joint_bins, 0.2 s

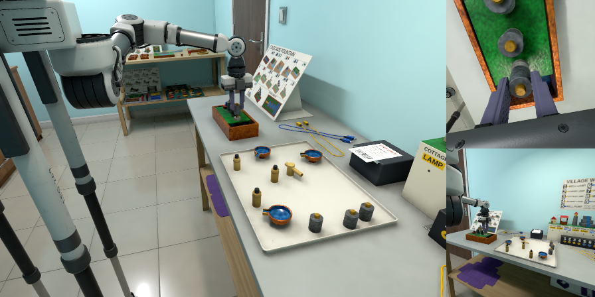R joints -75 105 99 101 77 79 -109, 704 218 907, 0 0 -100, 100 -8 0, 26. Torso joints 625. Base. Camera 315 -689 1262, 29 83 -48, 93 -35 -4

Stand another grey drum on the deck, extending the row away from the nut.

128 127 130 128 129 127 128 33 128 128 128 128
